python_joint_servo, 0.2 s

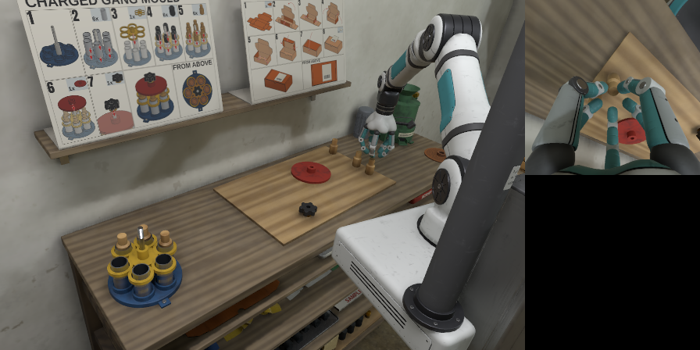R joints 28 48 78 0 54 -118, 627 -298 101, 0 0 -100, 0 100 0, 34, tips 0 -25 147, 24 -8 146, 15 20 147, -15 20 146, -24 -8 146. Torso joints 740. Base. Camera -305 629 723, 76 -40 -52, -42 -90 7
arm.servo_j([0.485, 0.846, 1.360, 0.000, 0.934, -2.055])
arm.gripper.move(0.034)
arm.move_thumb(0.000, -0.025, 0.147)
arm.move_index(0.024, -0.008, 0.146)
arm.move_middle(0.015, 0.020, 0.147)
arm.move_ring(-0.015, 0.020, 0.146)
arm.move_little(-0.024, -0.008, 0.146)
torso.move(0.740)
base.move(0.000, 0.000, 0.000)

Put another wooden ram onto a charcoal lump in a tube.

arm.servo_j([0.484, 0.863, 1.365, 0.000, 0.912, -2.054])
arm.move_ring(-0.014, 0.020, 0.146)
